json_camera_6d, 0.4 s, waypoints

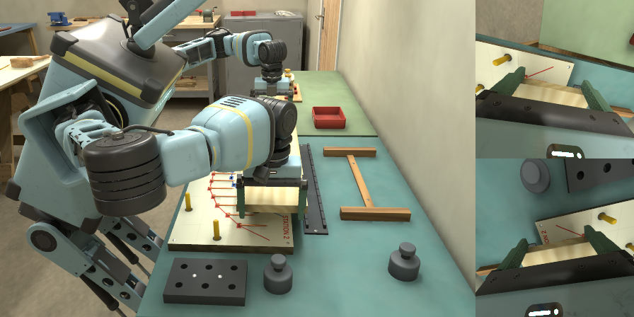R 70 111 820, 2 90 43, -100 -1 8, 110. L 113 -151 1336, 2 88 47, 100 2 -7, 110. Base. Camera 1406, -2 -89 -45
{"right": {"position": [0.070, 0.111, 0.820], "rotation": [-0.074, 0.435, -0.897, -0.997, -0.010, 0.077], "gripper": 0.110}, "left": {"position": [0.113, -0.151, 1.336], "rotation": [0.073, -0.472, 0.879, 0.997, 0.018, -0.073], "gripper": 0.110}, "base": [0.000, 0.000, 0.000]}

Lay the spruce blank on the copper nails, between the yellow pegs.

{"right": {"position": [-0.016, 0.104, 0.833], "rotation": [-0.056, 0.452, -0.890, -0.998, -0.005, 0.060], "gripper": 0.110}, "left": {"position": [0.026, -0.149, 1.334], "rotation": [0.091, -0.454, 0.886, 0.996, 0.025, -0.089], "gripper": 0.110}, "base": [0.000, 0.000, 0.000]}
